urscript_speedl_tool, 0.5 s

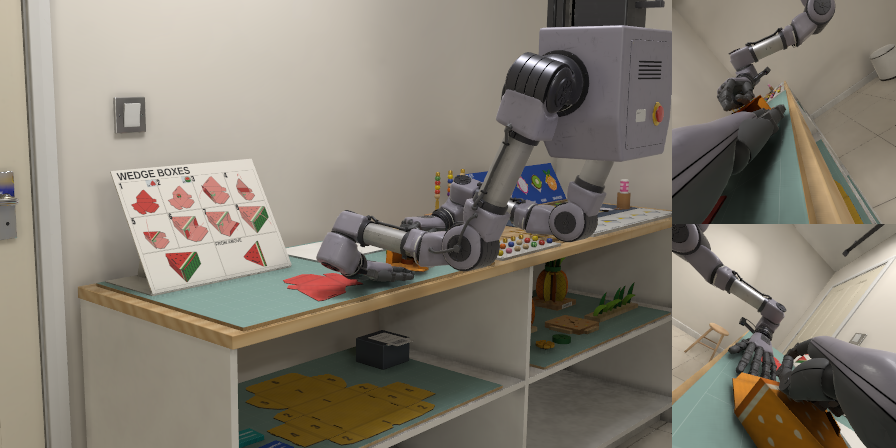R 179 453 2186, -47 81 -36, -64 -59 -49, 0, tips 33 78 94, 26 110 121, 5 40 64, -11 37 59, -27 36 54. L 120 536 2053, 23 93 28, -59 37 -72, 30, tips 56 -104 74, 30 -143 97, 5 -153 103, -20 -144 98, -44 -122 85. Base. Camera 1297, 0 17 99, 100 0 0

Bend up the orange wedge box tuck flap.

speedl(in_tool([0.007, -0.018, 0.029, 0.00, 0.00, 0.00]), a=5) # right
rq_move(255) # right
set_thumb([0.000, 0.000, 0.000]) # right
set_index([0.000, 0.000, 0.000]) # right
set_middle([0.000, 0.000, 0.000]) # right
set_ring([0.000, 0.000, 0.000]) # right
set_little([0.000, 0.000, 0.000]) # right
speedl(in_tool([0.000, 0.000, 0.000, 0.00, 0.00, 0.00]), a=5) # left
rq_move(171) # left
set_thumb([0.000, 0.000, 0.000]) # left
set_index([0.000, 0.000, 0.000]) # left
set_middle([0.000, -0.010, -0.014]) # left
set_ring([0.000, 0.000, 0.000]) # left
set_little([0.000, 0.000, 0.000]) # left
set_base([0.000, 0.000, 0.000])
